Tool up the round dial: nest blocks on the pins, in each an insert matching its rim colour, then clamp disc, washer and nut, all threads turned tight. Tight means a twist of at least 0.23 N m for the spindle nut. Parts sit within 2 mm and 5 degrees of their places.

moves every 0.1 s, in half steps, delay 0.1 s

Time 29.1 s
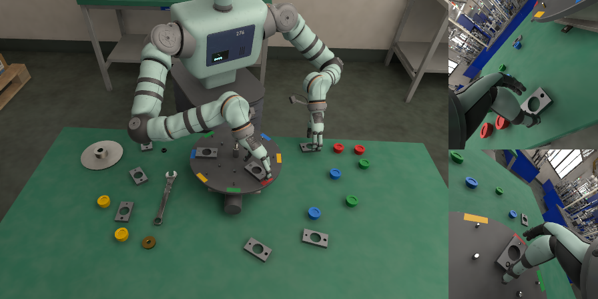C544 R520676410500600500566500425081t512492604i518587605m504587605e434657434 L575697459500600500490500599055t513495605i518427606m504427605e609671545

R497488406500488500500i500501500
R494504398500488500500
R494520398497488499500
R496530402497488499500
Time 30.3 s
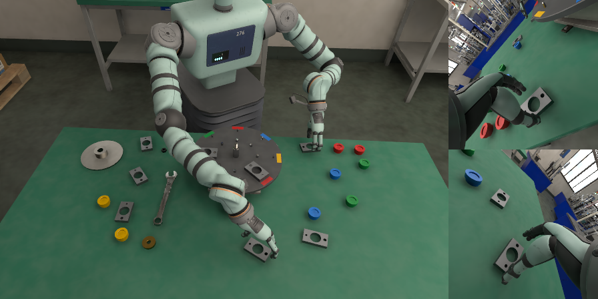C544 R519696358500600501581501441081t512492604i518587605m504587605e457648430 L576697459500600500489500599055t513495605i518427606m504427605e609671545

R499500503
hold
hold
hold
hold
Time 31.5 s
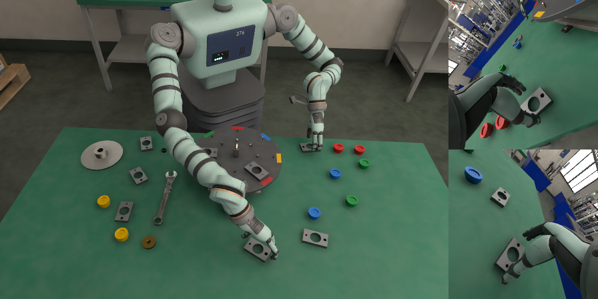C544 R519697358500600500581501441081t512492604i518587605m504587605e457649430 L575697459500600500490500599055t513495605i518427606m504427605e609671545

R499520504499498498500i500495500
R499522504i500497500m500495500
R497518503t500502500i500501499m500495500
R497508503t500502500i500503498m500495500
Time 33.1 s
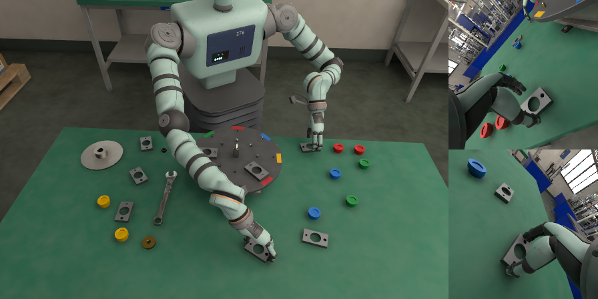C544 R519702358500600500581500442063t513503605i517579607m503578605e459650431 L575697459500600500490500599055t513495605i518427606m504427605e609671545

R486448522498480501500
R480444534500468500500
R475446543500464500500
R472450548500462500500
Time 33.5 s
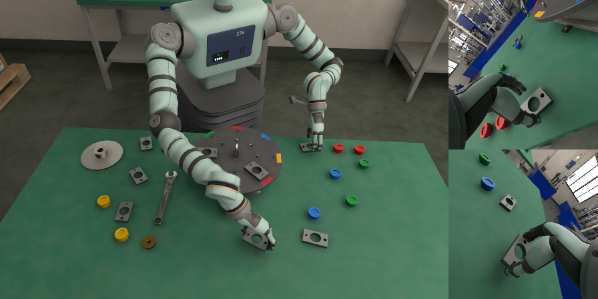C544 R517693362500600500589500454063t513503605i517579607m503578605e451650430 L575697459500600500490500599055t513495605i518427606m504427605e609671545

R471454550502462499500
R471456550503462501500
R472458552503462501500
R470460555502464499500
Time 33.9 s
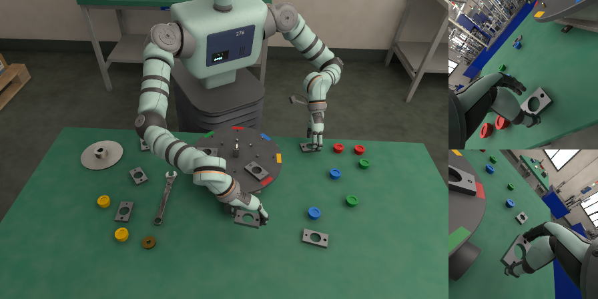C544 R510682374500600499599500484063t513503605i517579607m503578605e439651430 L575697459500600500490500599055t513495605i518427606m504427605e609671545

R468464555502462499500
R469468557502462499500
R467476558502462499500t499519499
R465480559502462499500
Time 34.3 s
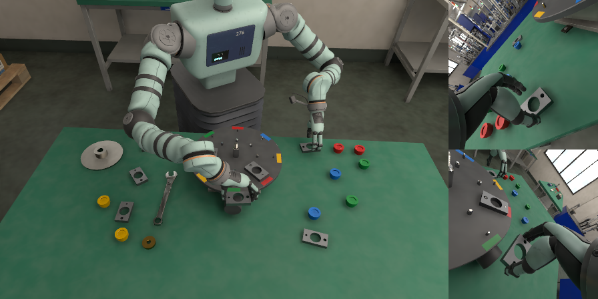C544 R504676385500600499600500509063t513503605i517579607m503578605e432650431 L575697459500600500490500599055t513495605i518427606m504427605e609671545

R466486561503462501500
R467490562503462501500
R467494562502462499500
R465496563502462499500
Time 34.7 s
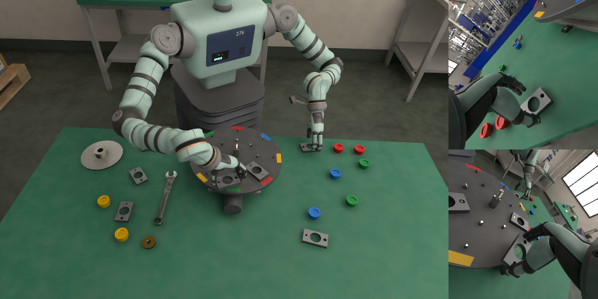C544 R497673398500600499593500536063t513503605i517579607m503578605e424650433 L575697459500600500490500599055t513495605i518427606m504427605e609671545

R465500563503462501500
R467506558503466501500e477506512
R475512545502476499500
R485518531500488500500
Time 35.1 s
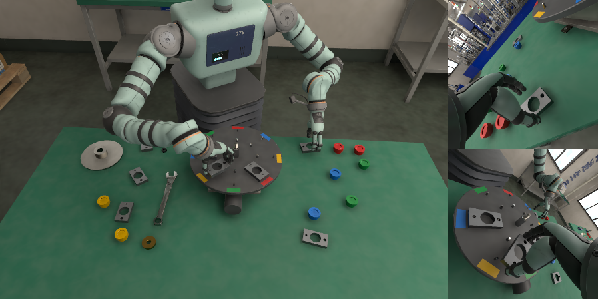C544 R489674411500600499580500560063t513503605i517579607m503578605e417650436 L575697459500600500490500599055t513495605i518427606m504427605e609671545

R493512515
hold
R501496502
hold
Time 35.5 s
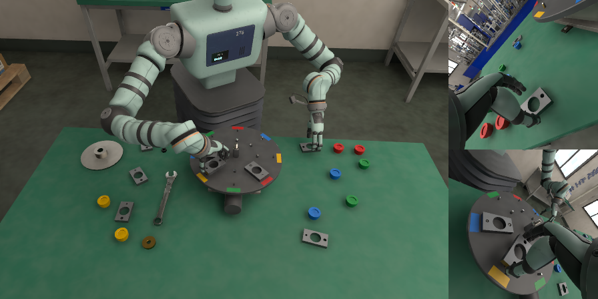C544 R487677415500600500576500564063t513503605i517579607m503578605e414652438 L575697459500600500490500599055t513495605i518427606m504427605e609671545

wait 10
R499498503
R498502501500498500500
R498506501500496500500
R499506503
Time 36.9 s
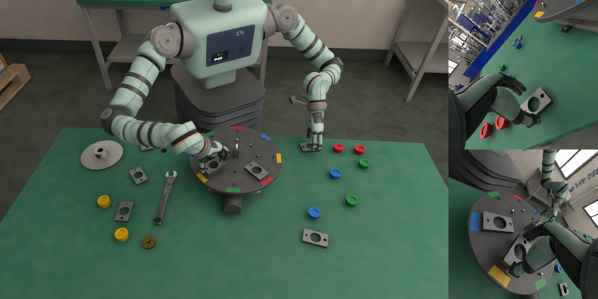C544 R487678414500600500576500565063t513503605i517579607m503578605e415652438 L575697459500600500490500599055t513495605i518427606m504427605e609671545

R499508503
R499508503
R499508503
R501508502
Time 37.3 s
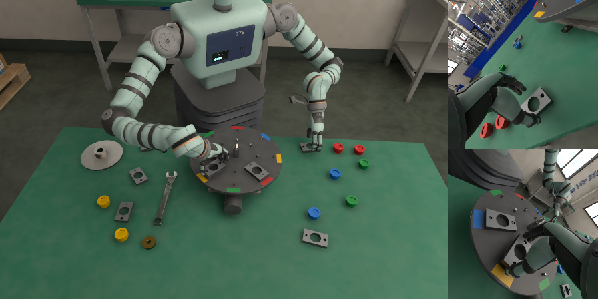C544 R487680414500600500575500566063t513503605i517579607m503578605e415653438 L575697459500600500490500599055t513495605i518427606m504427605e609671545

R501506502
hold
hold
R499498503t499511500i500496501m501494500 L498510501500498500500t500496500i500503500m500505500
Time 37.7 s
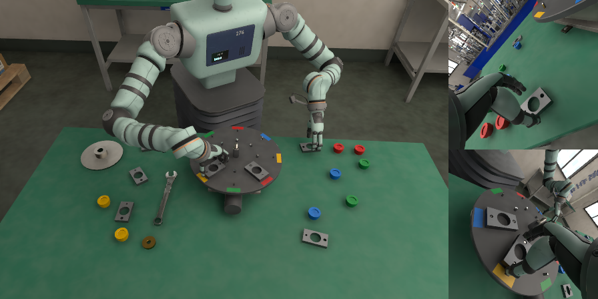C544 R487681414500600500575500566063t512502605i518579607m503578605e415654439 L575697459500600500490500599055t513495605i518427606m504427605e609671545

Rt500501500i500499500m500499500 L494522502
Rt500499500i500501500m500501500 L497522503t500496500i500503500m500505500
Rt500499500i500501500m500502500 L499516503t500496500i500504500m500505500
Rt500499500i500502499m500503500 L499508503t500496500i500504500m500505500
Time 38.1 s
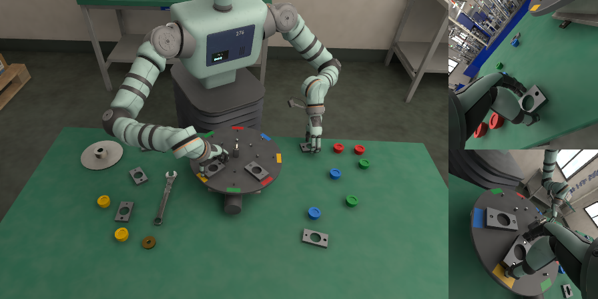C544 R487681415500600500575500566067t512500605i518580607m504578605e415654439 L575701459500600500489500599047t513491605i518430606m504432605e607673546

Rt500498500i500502499m500503500 Lt500496500i500504500m500505500
R501496502t500497500i500502499m500504500 L501498502t500496500i500505500m500501500
Ri500503499 Lt500496500i500505500m500499500
Rt500499500m500501500 Lt500499500i500506500
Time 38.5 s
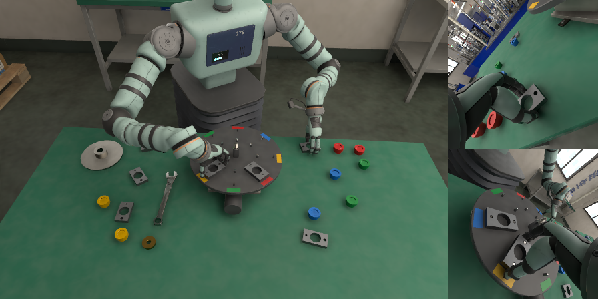C544 R487681415500600500575500566071t512497605i517580607m504582605e415654439 L575702459500600500489500599039t513487605i518435606m504436605e607674546

Ri500504499 Li500502500m500501500
Lt500492499i500506499m500504499
Ri500504499 Lt501483497i500510498m500506499
Ri500502500 Lt501478495i500514496m500507498
Rt500498500i500503499m500502500
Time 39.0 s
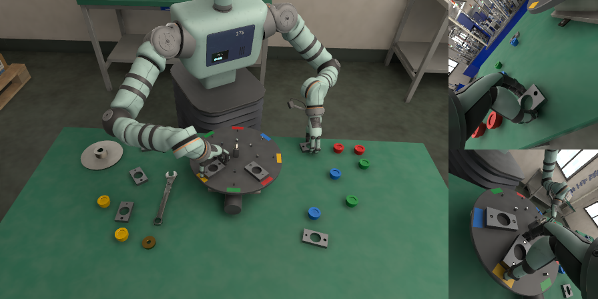C544 R487681414500600500575500566073t512497605i517582606m504583605e415654439 L575702459500600500489500599036t513486605i518437606m504437605e607674546

R499494503i500503499 L498494501t502479495i499515496m500508498
R496482501t501498500m500502500 L496478499
R490468497500504500500i500501500 L490460495500502500500
R464464489500514500500i500499500 L471440483501506502500
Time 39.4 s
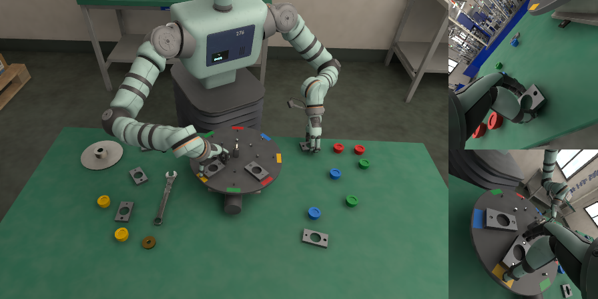C544 R487679414500600500575500566078t512495604i518585605m504585605e414653438 L574700459500600500489500599035t513485605i518438605m504437605e607673545

R436468480500522500500t500499500i500499500 L451428468501508502500
R416482472500526500500e442486529 L434426457500508500500
R409496470500528500500 L426432452499510498500
R407510471500530500500 L423440448500510500500
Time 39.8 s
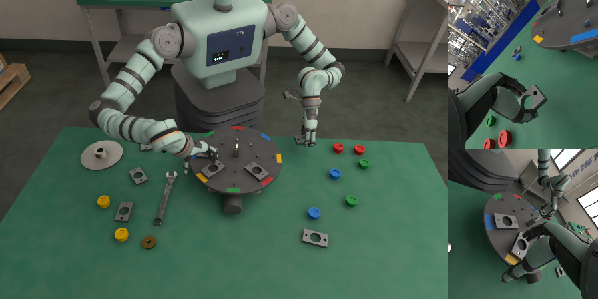C544 R475674410500600500584500554079t513493604i518585605m504585605e404648442 L565687452500600500494500600035t513485605i518438605m503438605e606670530

R411518469500530500500 L420448447499510503500
R414524471501530502500 L418460446498510501500
R414528473501530502500e470510536 L415470445498510501500e438482420
R414532473498530501500 L415482445498510501500e431486431
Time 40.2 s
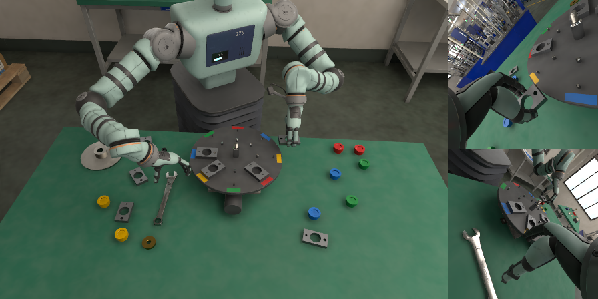C544 R454678403500600500594500533079t513493604i518585605m504585605e393647451 L547676440500600500501500600035t513485605i518438605m503438605e597664508

R416534472498530501500 L421492449498510501500e435488442
R417534474501528502500 L445506464
R419534473501528502500 L470516481
R426534475499528503500 L489510493498502501500
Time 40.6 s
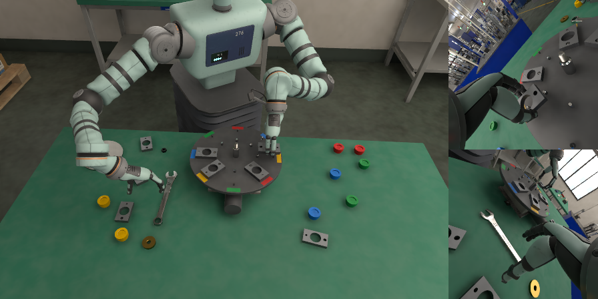C544 R435686396501600501599499511079t513493604i518585605m504585605e388650459 L530675429500600500508500600035t513485605i518438605m503438605e584661496

R433534479499526503500
R453530487498516501500 L501498504
R475526494
R490516497
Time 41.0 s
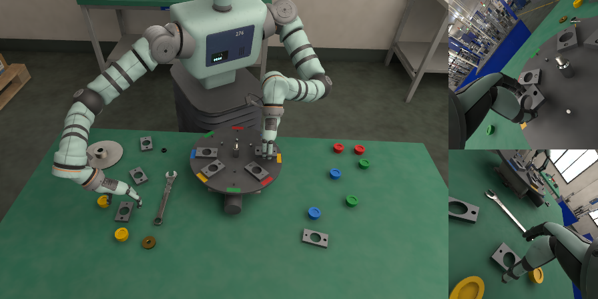C544 R420695391501600500600499492079t513493604i518585605m504585605e387653462 L529677428500600500509500600035t513485605i518438605m503438605e583662496

R500506500
hold
hold
hold
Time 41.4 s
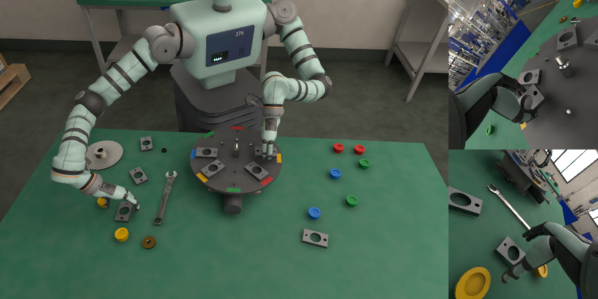C544 R419697391500600500600500493079t513493604i518585605m504585605e387654462 L529677427500600500509500600035t513485605i518438605m503438605e583662496

hold
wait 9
Rt500505500i500495500m500495500 L501498504
Rt500511500i500489500m500489500 L499502503502500499500
Rt500507501i500495501m500499500 L499506503502502499500
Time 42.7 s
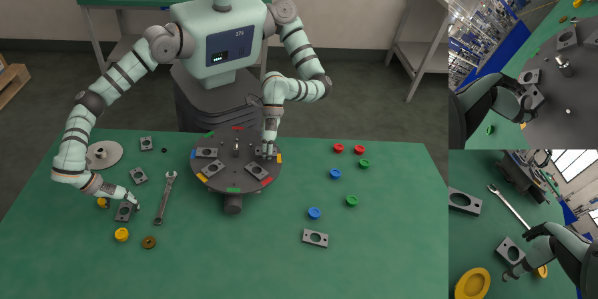C544 R419697391500600500600500493073t513496605i517582606m504582605e387654462 L529677428500600500509500600035t513485605i518438605m503438605e583662496

Rt500507501i500496501m500498500 L501508502
Rt500501500i500498500m500496500 L501508504
Ri500499499m500495500 L501506504
Rt500499499i500500499m500495500 L501508504
